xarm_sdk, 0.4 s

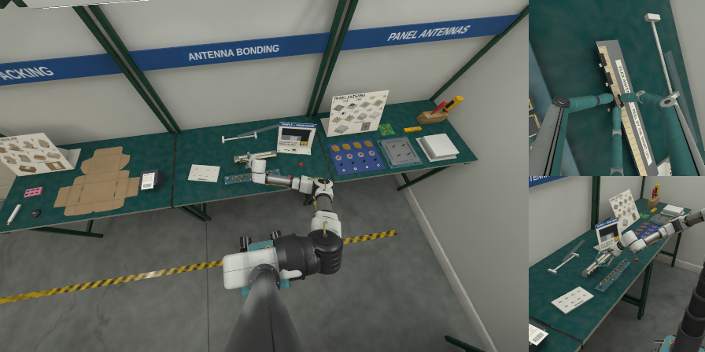R 682 -5 50, 60 17 -78, 61 -72 31, 15, tips 0 -14 199, 12 7 199, -12 7 199. Base. Camera 39 -15 1161, 41 -6 -91, -16 -99 0
arm.set_servo_cartesian([681.5, -5.0, 50.4, 158.2, -32.8, 52.6])
arm.set_gripper_position(74)
arm.move_thumb(0.0, -14.0, 199.2)
arm.move_index(12.0, 6.6, 199.0)
arm.move_middle(-12.3, 7.3, 199.5)
base.move(0.0, 0.0, 0.0)

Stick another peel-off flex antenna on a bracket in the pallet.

arm.set_servo_cartesian([659.1, 3.8, 53.9, 157.7, -33.0, 52.3])
arm.move_thumb(0.0, -14.3, 199.3)
arm.move_index(12.0, 6.8, 199.0)
arm.move_middle(-12.1, 7.2, 199.4)
